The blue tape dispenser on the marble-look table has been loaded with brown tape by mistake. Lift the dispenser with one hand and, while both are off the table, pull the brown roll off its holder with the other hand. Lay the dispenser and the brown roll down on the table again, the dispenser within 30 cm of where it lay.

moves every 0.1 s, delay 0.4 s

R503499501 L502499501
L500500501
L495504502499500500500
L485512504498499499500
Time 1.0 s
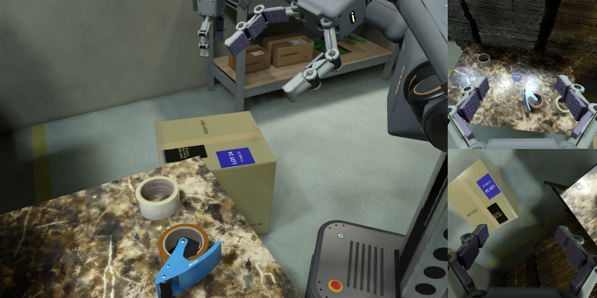C537 R494599496500600500467500406106e573563502 L509550354426554460447489584106e592575334

L473524507496499499500
L463536510495498498500
R502500501 L456549514494498499500e455535508
L454561517494496499500e457543511
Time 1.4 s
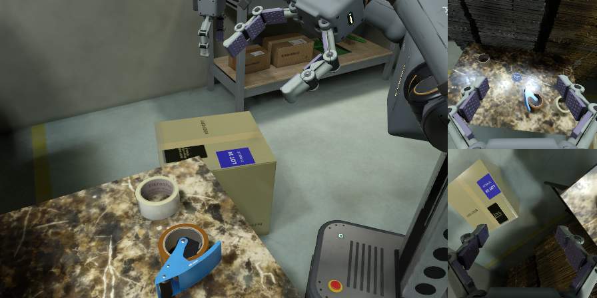C537 R494599496500600500467500406106e572563502 L509550354426554460447489584106e591575334

L457573521494496499500e454558516
L463582523495495500500e461567520
L472588523496494500500e471575523
L484590522498493500500e483578527
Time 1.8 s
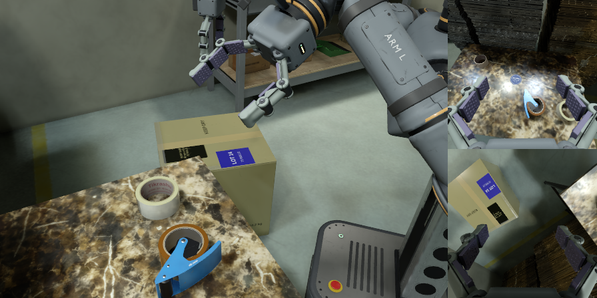C537 R494599496500600500467500406106e572564502 L495564358428553455445495583106e581581336

L496588520499492500500e494577528
L507582517500491500500
L515573513500491500500
L519561509500491500500
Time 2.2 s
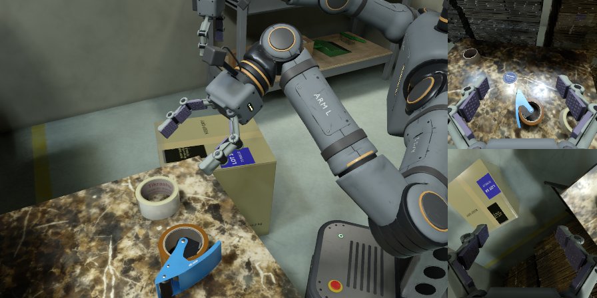C537 R493599496500600500467500406106e572564502 L482592366431550448440500580106e568602342

L520547506500492500500
L516533504501494500500
L511518503501496500500
L506508501
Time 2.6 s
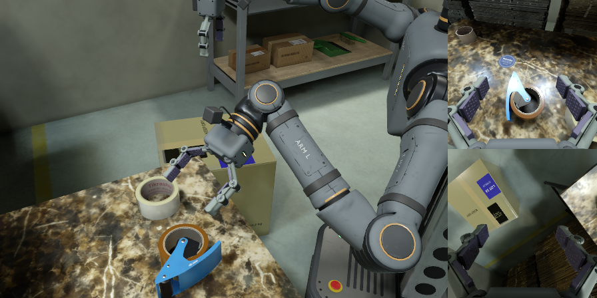C537 R493599496500600500467500406106e572563502 L484620371437550441432500573106e568627351

hold
hold
L501498500
hold
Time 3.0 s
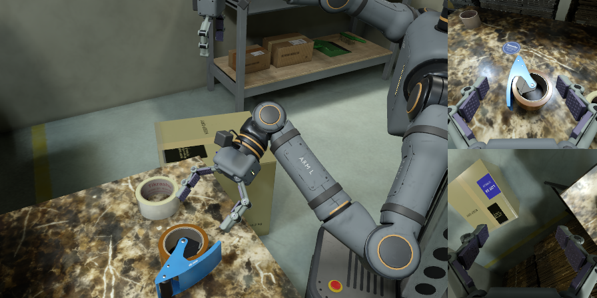C537 R494599496500600500467500406106e572563502 L489631372441550437427500568106e573638356

L501498500500500500476
R502499501e495516502
Re492522502 L501500499
L499504498
L496512494499501500500
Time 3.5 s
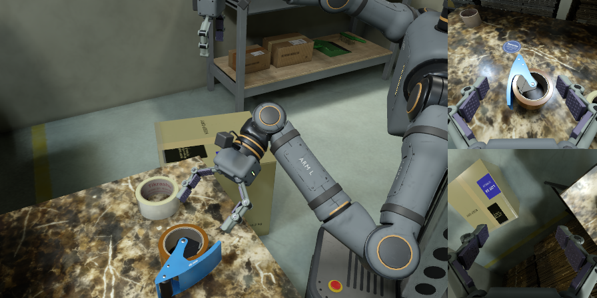C537 R494599496500600500467500406106e572563502 L489631372441550437427500568106e574639357

L493522490
R504500500 L491529486
R504500500 L491532487500501500500
L492530489
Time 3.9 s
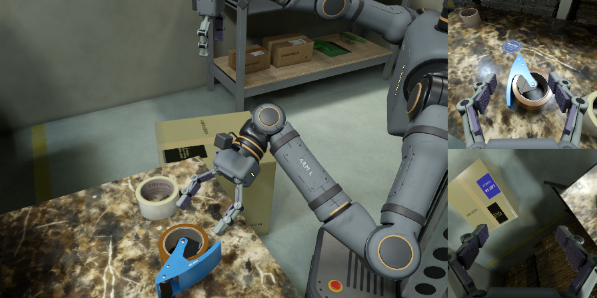C537 R493599496500600500467500406106e570568502 L488632372441550437427500568082e574638356

L494526493
L496521495
L498515497
Re501499500 L500509498
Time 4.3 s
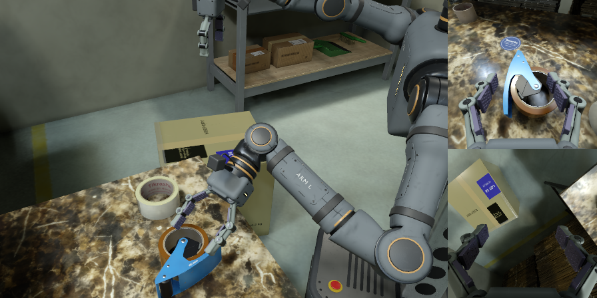C537 R493599496500600500467500406106e570569502 L485642368440550437428500569082e577637353

L500504499
hold
hold
hold
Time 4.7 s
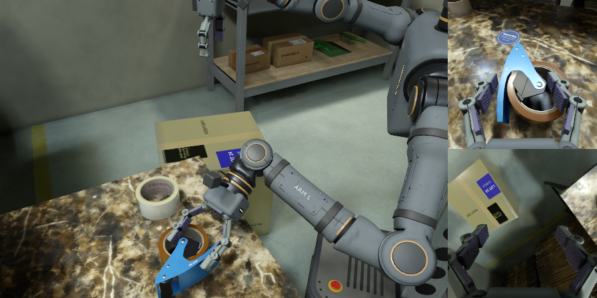C537 R493599496500600500467500406106e570570502 L483650366440550437428500569082e580640354

hold
hold
L502498500
L503497501
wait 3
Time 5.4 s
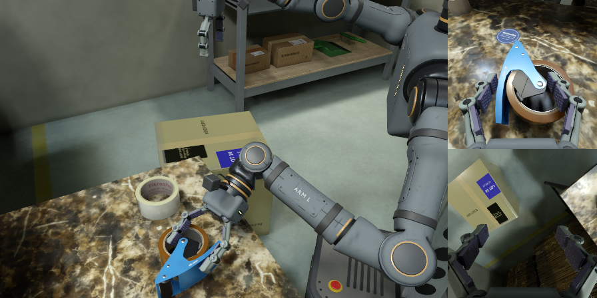C537 R493599496500600500467500406106e570569502 L483651366440550437428500569082e580640354

L501498500500500500460
L501498500500500500460
L501498500500500500460
L502499500500500500460
L502499500500500500490
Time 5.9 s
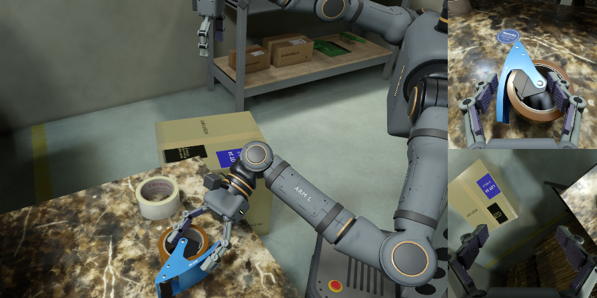C537 R493599496500600500467500406106e570569502 L483650366440550437428500569082e581640354

L501499500500500500490
L501499500500500500490
L501499500500500500490
hold
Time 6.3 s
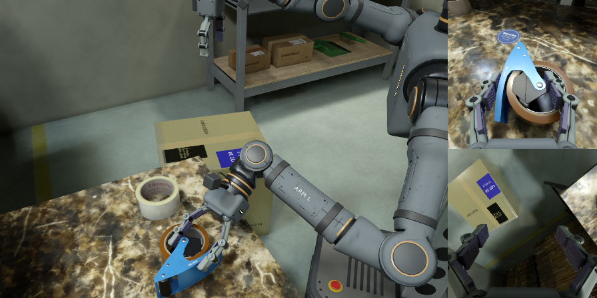C537 R493599496500600500467500406106e570569502 L483650366440550437428500569071e580640354

hold
hold
hold
R496498502496505504500e495511505 L501495500
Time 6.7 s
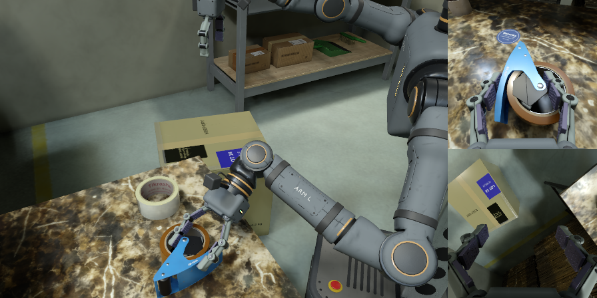C537 R493599496500600500467500406106e570569502 L483650366440550437428501569070e580640354

R489497503491510508500 L501490500
R483497503487515509500 L501478500
R483499502484517509500 L501467501500500501500
R484499498482518506500 L501458504502501501500
R486501496480520505500 L501457509504502501500
R487503493479521502500 L498459522509503501500
R489504492478521499500 L496465537515505502500
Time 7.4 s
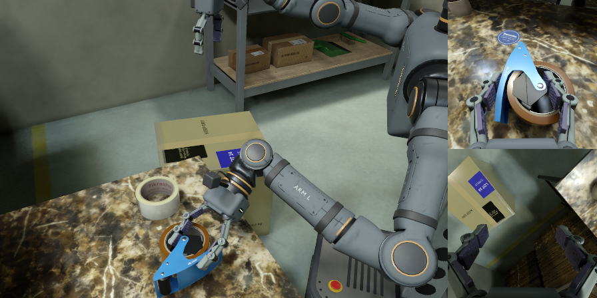C537 R490599496493600493459491409106e568575505 L483648366440551438428501569070e579638353

R491506490477521496500 L493469553521508503500
R494506489475521494500 L492472564524510504500
R498507487475521491500 L492475570526512504500
R500507486475520488500 L492477573526512504500
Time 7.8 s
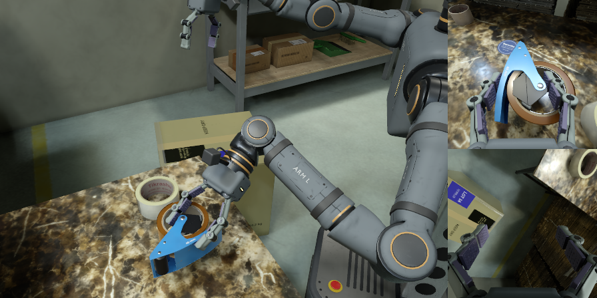C537 R484599495483595474441469425106e567579509 L483635368439553441429497571070e574630350

R502508486475519485500 L493481574526512505500
R504507486475518484500 L495484575526512505500
R506506486476517483500 L496488576526513506500
R507506486477515482500 L498490576526513506500
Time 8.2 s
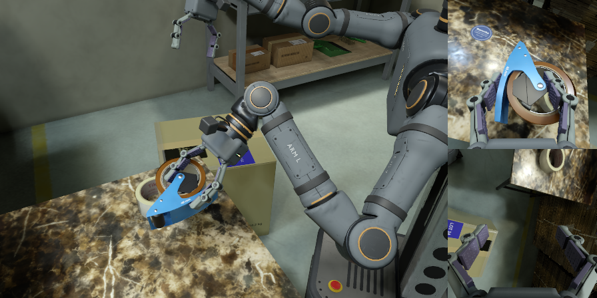C537 R480601491479586453423456453106e567585513 L480625388433565463437476574070e564639364

R508505487479513481500 L500493576526513506500
R508504489480511481500 L502496576526513506500
R508502491481510481500 L503497573526513506500
R507502492483509482500 L505498567524512506500
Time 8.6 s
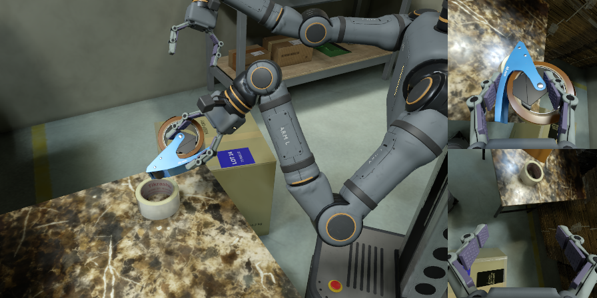C537 R480604486481573434409462485106e567593515 L478620413427568494449451571070e557645384

R507501494485507484500 L505498552519510505500
R507501495488506487500 L505498536514507503500
R505499497492504491500 L504499519
R504499498 L503499508
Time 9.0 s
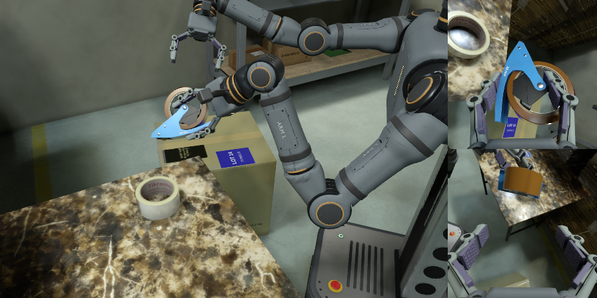C537 R482606482485559421402482506106e567599517 L478619439424561525462429559070e560651400

hold
hold
L501499500501500501500
hold
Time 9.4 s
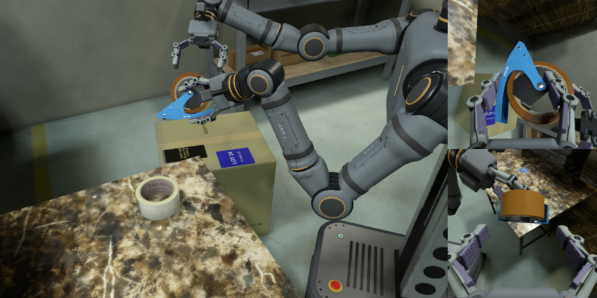C537 R483607480487548413401501515106e568604517 L480618454426552542470418548070e565655409

hold
hold
L502498500
hold
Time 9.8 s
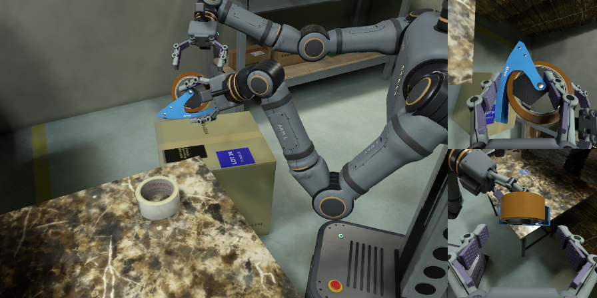C537 R484607480487547413401502515106e568604517 L480619454426551543470417547070e565655409

hold
R504498501
hold
hold
R503499500
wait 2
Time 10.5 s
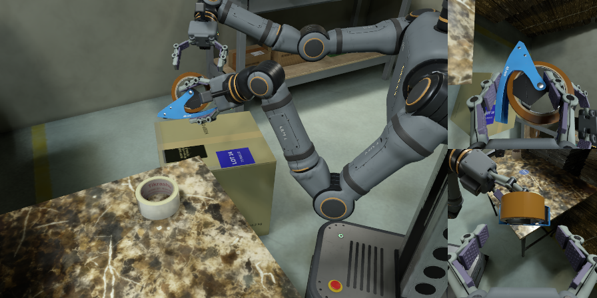C537 R484606480487547413401502515106e568604517 L480619454425551543471417547070e565655409

R502501495
R501505489500500501500
R499510479
R497514471
R497515467
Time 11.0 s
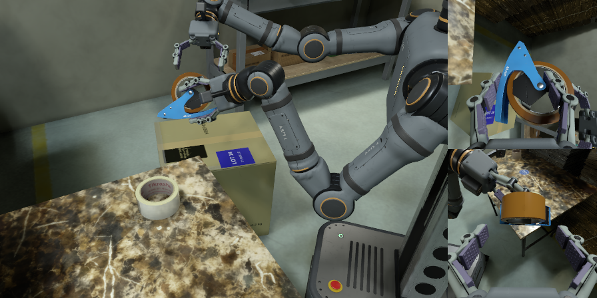C537 R484606480487547413401502515106e568605517 L480619454425551543471417547070e565655409

R498515469
R499514473
R499512477
R500508484
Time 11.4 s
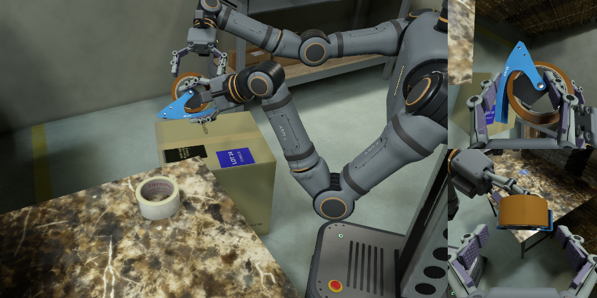C537 R483610473487547413401501515106e568606514 L480619454425551543471417547070e565655409

R500504489
hold
R502500498
hold
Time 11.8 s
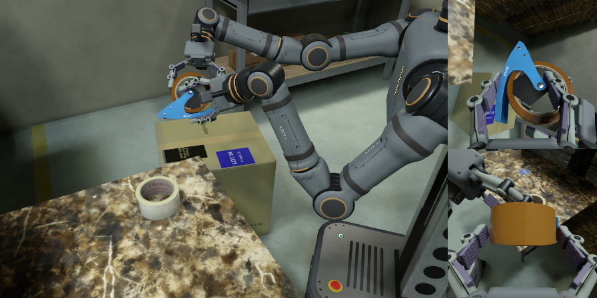C537 R481615463487547413401501515106e568608509 L480619454425551543471417547070e565655409

hold
hold
R502499501500500501460
R502499501500500501460
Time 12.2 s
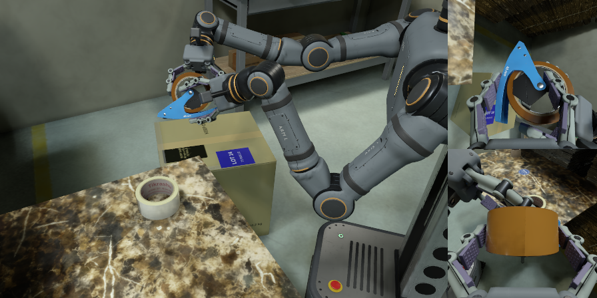C537 R481616461487547413401501515106e568607507 L480619454425551543471417547070e565655409

R502499501500500501460
R503498501500500500460
R503498501500500500460
R503499500500500500460
R502499500500500500460
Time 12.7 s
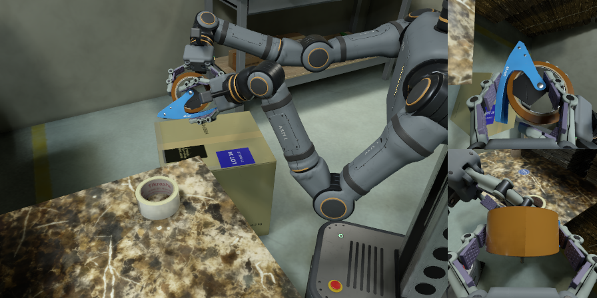C537 R481616461487547413401501515103e568608507 L480619454425551543471417547070e565655409

hold
hold
hold
hold
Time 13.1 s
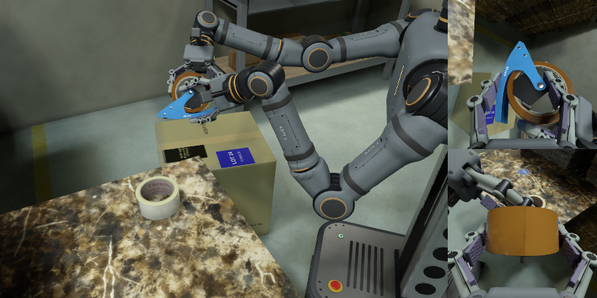C537 R481616461487547413401501516099e568608507 L480619454425551543471417547070e565655409

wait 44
R503500503
R504502507
R505505513
R505509521
R506511526
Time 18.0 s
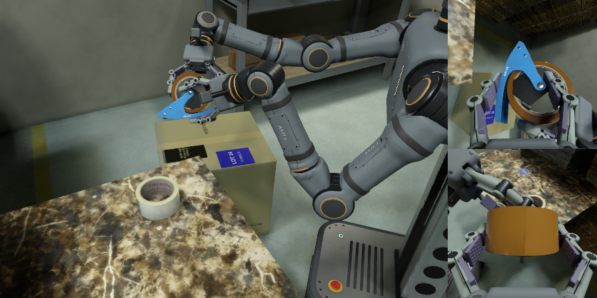C537 R481616461487547413401501515099e568608507 L480619454426551543471417547070e565655409

R506511526
R506511525
R506510524
R505508518
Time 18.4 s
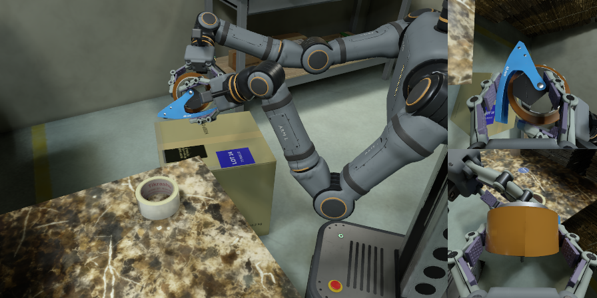C537 R481618464487547413401501516099e569610509 L480619454425551543471417547070e565655409

R504505513
R503502506
hold
hold
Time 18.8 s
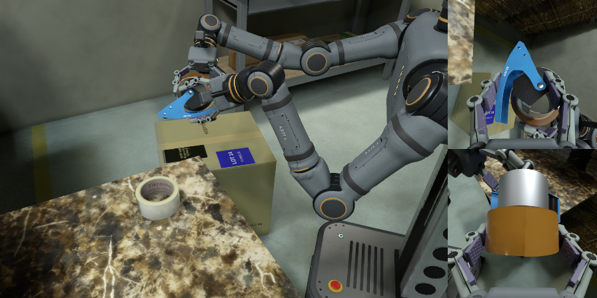C537 R483622473487547413401501515099e570614513 L480619454425551543471417547070e565655409

hold
hold
hold
hold
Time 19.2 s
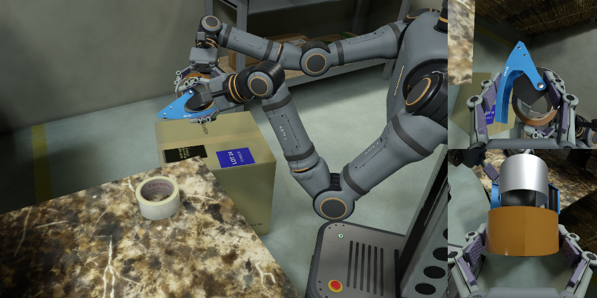C537 R483624476487547413401501515099e570615514 L480619454425551543471417547070e565655409

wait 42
L501499493497499499500
L502501483494497498500
L502504465487493497500
L503507449482489496500
L504509436477487494500
L505511429475485494500
L505512425473485493500
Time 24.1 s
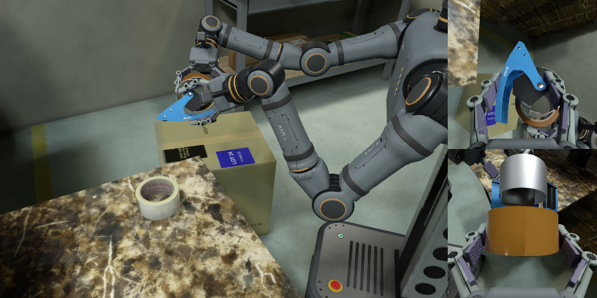C537 R483624476487547413401501515099e570614514 L480619451425553540469419550070e564655407

L505514424473485494500
L505515424473485494500
L506517425473486494500
L506518426473486495500
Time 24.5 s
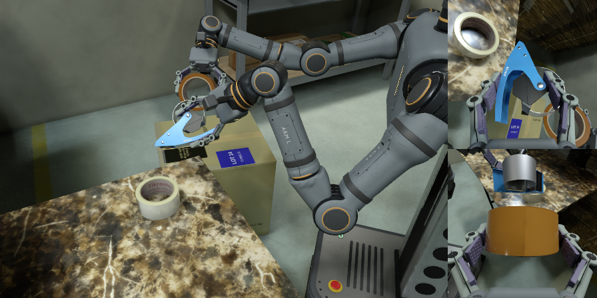C537 R483624476487547413401501515099e570614514 L480623430425565513456436563070e561652395

L506520426473486495500
L506522427473487496500
L506523428473488496500
L506523433475489497500
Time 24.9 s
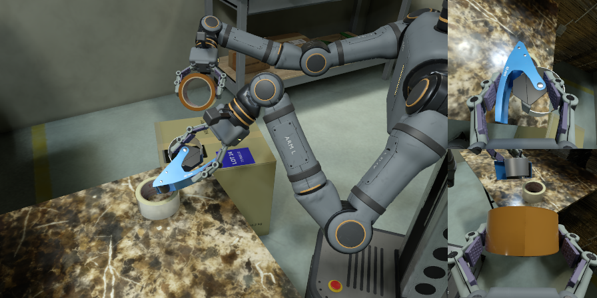C537 R483624476487547413401501515099e570614514 L481628404430568480442460571070e563648379

L506523440477491498500
L505522456483493498500
L504522472489496499500
L503521486
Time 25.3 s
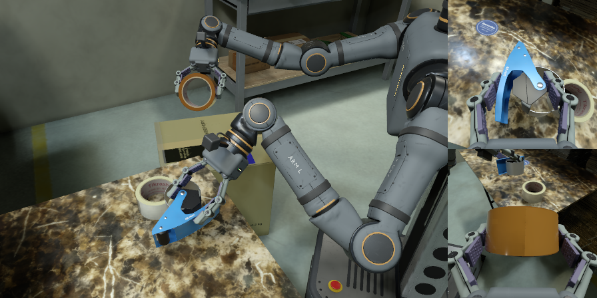C537 R483624476487547413401501515099e570614514 L482635383436562454432482571070e570643364

L502520495498499500500
L502515499
L502509500
L502503500
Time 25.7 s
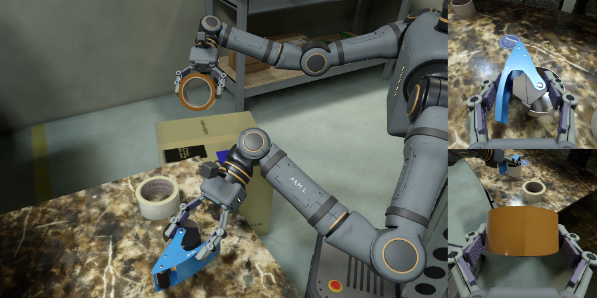C537 R483624476487547413401501515099e570614514 L482644366443551436425499566070e577640356

L502500500
hold
hold
hold
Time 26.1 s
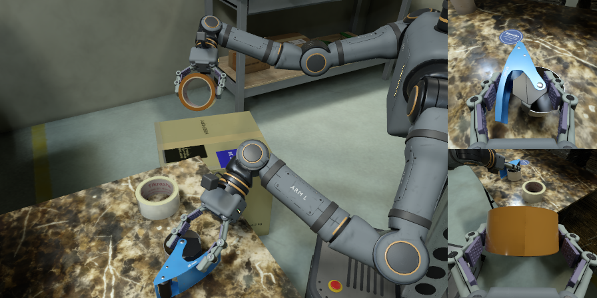C537 R483624476487547413401501515099e570614514 L483650365443550435425500566070e579642357

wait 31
L501498500500500500500
hold
hold
hold
L502499500500500500512
hold
hold
hold
L501498500
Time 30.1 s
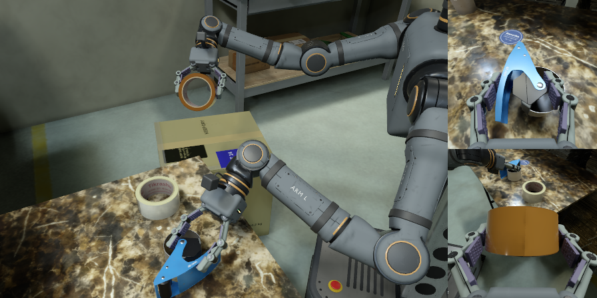C537 R483624476487547413401501515099e570614514 L483650365443550435425500566070e579642357

hold
hold
hold
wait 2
L502497501
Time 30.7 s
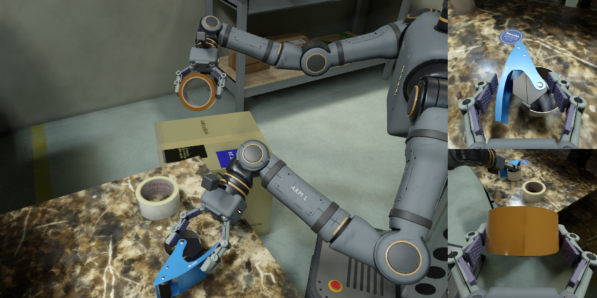C537 R483624476487547413401501515099e570614514 L483650365443550435425500566082e579642357

L502495501
L503489503
L504479505
L505471511502501500500
L506468521507503501500
L505470534513506502500
R502499499 L505474548520508503500
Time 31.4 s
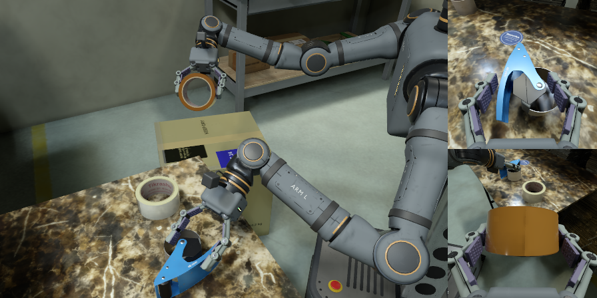C537 R483624476487547413401501515099e570614514 L483648365443550435425500566082e579642357

R502499497 L504477559526511503500
R501501493500499501500 L503480567530512504500
R500502489 L503482570531513504500
R499503484501498502500 L503485571532513503500
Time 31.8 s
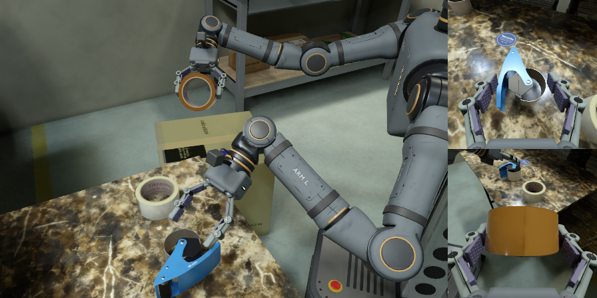C537 R483624476487547413401501515099e570614514 L485638373440555442428493569082e575639356

R498504480502497502500 L504487572532513502500
R498505478502497502500 L504489572533513502500
R499505478502497502500 L504490572533514502500
R500505482502498502500 L504492572533514501500
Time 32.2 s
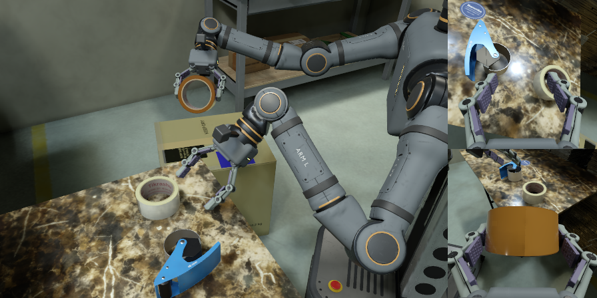C537 R483625473487547413401500514099e570614513 L486632395432567472438467571082e569640361

R501503486502498502500 L504494570532514500500
R502502491 L505495567531513499500
R502500495 L504496558527511499500
L504497544521509499500
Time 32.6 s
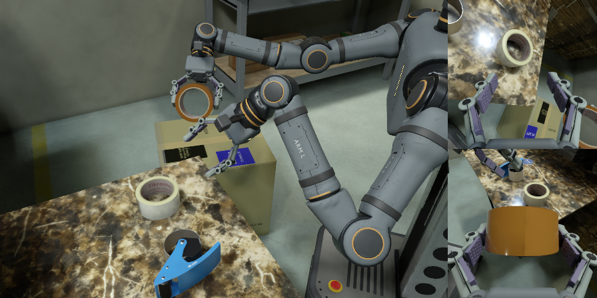C537 R482627466490549413401498511099e569610510 L487629419429570508448441562082e566643367

L503497528514506500500
L502498515
hold
hold
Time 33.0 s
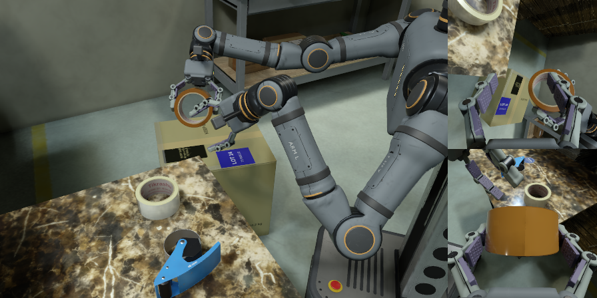C537 R481628463490550414401496509099e568609508 L489627440434563540455423546082e566648376

hold
hold
hold
hold
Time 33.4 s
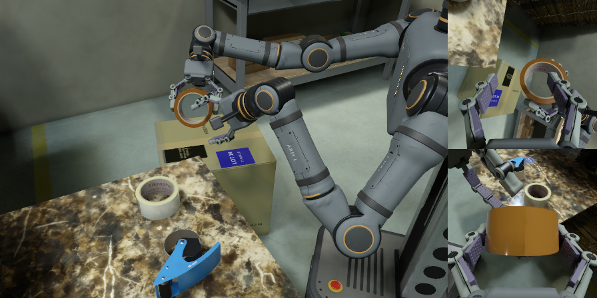C537 R481628462490550414401496509099e568608508 L489627445435559548456420540082e568651379

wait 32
L499501503
L496504508
L493509515
L491513521500501500500
L492515524
L493513522
